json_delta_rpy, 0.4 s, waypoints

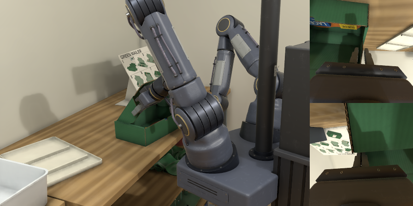R 500 -122 108, 98 18 -9, -18 98 0, 2. L 436 125 133, 73 13 -68, -18 98 0, 18. Base. Camera -586 941 578, 71 -63 -30, -67 -74 -4

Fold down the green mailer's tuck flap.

{"right": {"position": {"x": -0.1, "y": 0.0, "z": -0.5}, "rotation": {"roll": 0.2, "pitch": 0.1, "yaw": 0.0}, "grip": 0.00}, "left": {"position": {"x": -25.0, "y": 10.1, "z": 29.2}, "rotation": {"roll": 3.6, "pitch": 10.5, "yaw": -8.0}}, "base": {"forward": 0.1, "left": 0.1, "turn_left": 0.0}}
